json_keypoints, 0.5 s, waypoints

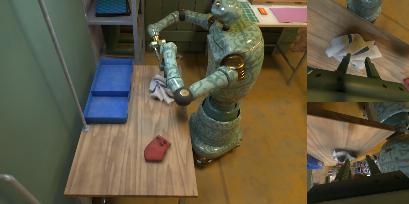R 462 -140 893, -31 72 -62, -89 -44 -6, 48. L 442 117 921, -1 -3 -100, -23 97 -2, 43. Base. Camera 525 1145 1796, 0 -69 -72, -100 0 1
{"right": {"points": [499.6, -225.8, 967.9, 492.4, -124.6, 895.3, 431.8, -154.8, 891.0]}, "left": {"points": [443.4, 120.6, 1040.5, 434.7, 148.2, 919.8, 449.3, 86.4, 921.3]}, "base": [0.0, 0.0, 0.000]}

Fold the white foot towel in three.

{"right": {"points": [536.0, -168.3, 918.4, 514.4, -54.7, 871.7, 454.6, -86.7, 870.8]}, "left": {"points": [442.3, 193.1, 1017.1, 456.9, 214.6, 895.2, 416.0, 161.1, 899.6]}, "base": [0.1, 0.0, 0.000]}
